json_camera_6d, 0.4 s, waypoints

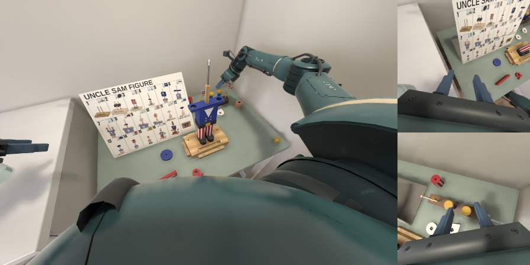R 125 -279 763, -42 29 86, 59 -64 50, 48. L -431 34 344, 11 7 99, 98 16 -12, 45. Base. Head -29 52. Camera 574, 0 -62 -78
{"right": {"position": [0.125, -0.279, 0.763], "rotation": [-0.694, -0.713, -0.098, 0.585, -0.638, 0.501], "gripper": 0.048}, "left": {"position": [-0.431, 0.034, 0.344], "rotation": [0.169, -0.984, 0.049, 0.979, 0.162, -0.123], "gripper": 0.045}, "base": [0.000, 0.000, 0.000], "head": [-0.500, 0.901]}

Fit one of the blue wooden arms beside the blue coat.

{"right": {"position": [0.126, -0.254, 0.794], "rotation": [-0.689, -0.716, -0.111, 0.585, -0.641, 0.497], "gripper": 0.048}, "left": {"position": [-0.431, 0.034, 0.343], "rotation": [0.169, -0.984, 0.049, 0.979, 0.162, -0.123], "gripper": 0.045}, "base": [0.000, 0.000, 0.000], "head": [-0.500, 0.901]}
